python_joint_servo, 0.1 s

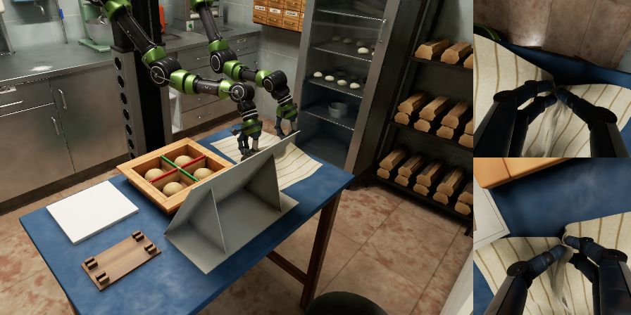R joints -18 37 57 -21 -60 -146, 721 -53 61, -1 0 -100, -98 19 1, 0, tips 0 9 140, 12 26 145, -12 20 146. L joints -6 31 67 -11 -59 -163, 716 167 58, -1 0 -100, 99 15 -1, 1, tips 0 15 144, 12 -9 144, -12 1 146. Torso joints 698. Base. Camera 1427 -855 731, -58 61 -54, 70 71 3
right.servo_j([-0.309, 0.643, 0.993, -0.368, -1.042, -2.549])
right.gripper.move(0.000)
right.move_thumb(0.000, 0.009, 0.140)
right.move_index(0.012, 0.026, 0.145)
right.move_middle(-0.012, 0.020, 0.146)
left.servo_j([-0.113, 0.534, 1.167, -0.195, -1.033, -2.837])
left.gripper.move(0.001)
left.move_thumb(0.000, 0.015, 0.144)
left.move_index(0.012, -0.009, 0.144)
left.move_middle(-0.012, 0.001, 0.146)
torso.move(0.698)
base.move(0.000, 0.000, 0.000)

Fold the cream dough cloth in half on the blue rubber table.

right.servo_j([-0.310, 0.637, 1.019, -0.368, -1.053, -2.553])
right.move_thumb(0.000, 0.009, 0.139)
right.move_middle(-0.012, 0.014, 0.144)
left.servo_j([-0.114, 0.529, 1.193, -0.195, -1.046, -2.839])
left.gripper.move(0.000)
left.move_thumb(0.000, 0.006, 0.141)
left.move_index(0.012, -0.006, 0.143)
left.move_middle(-0.012, 0.010, 0.142)
